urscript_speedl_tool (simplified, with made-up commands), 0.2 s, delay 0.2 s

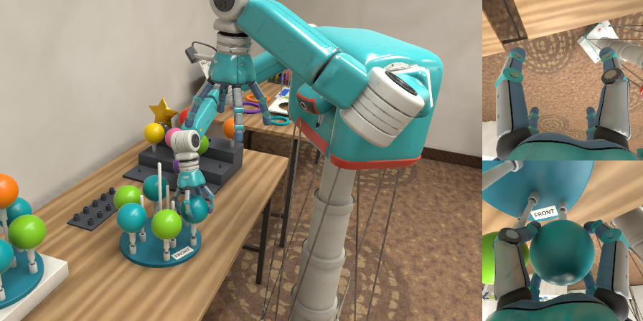R -87 721 1130, 19 93 -31, 96 -25 -16, 81, tips 0 -49 123, 48 0 123, 0 45 123, -46 0 123. L -1 279 749, 0 100 0, -25 0 97, 126, tips 0 73 123, 73 0 123, 0 -73 123, -73 0 123. Base. Camera 1602, 3 43 90, 100 -7 0

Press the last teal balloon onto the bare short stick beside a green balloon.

right: speedl(in_tool([0.000, 0.000, 0.000, 0.00, 0.00, 0.00]), a=5)
right: rq_move(120)
right: set_thumb([0.000, 0.000, 0.000])
right: set_index([0.000, 0.000, 0.000])
right: set_middle([0.000, 0.000, 0.000])
right: set_ring([0.000, 0.000, 0.000])
left: speedl(in_tool([0.000, 0.000, 0.000, 0.00, 0.00, 0.00]), a=5)
left: rq_move(0)
left: set_thumb([0.000, 0.000, 0.000])
left: set_index([0.000, 0.000, 0.000])
left: set_middle([0.000, 0.000, 0.000])
left: set_ring([0.000, 0.000, 0.000])
set_base([0.000, 0.000, 0.00])
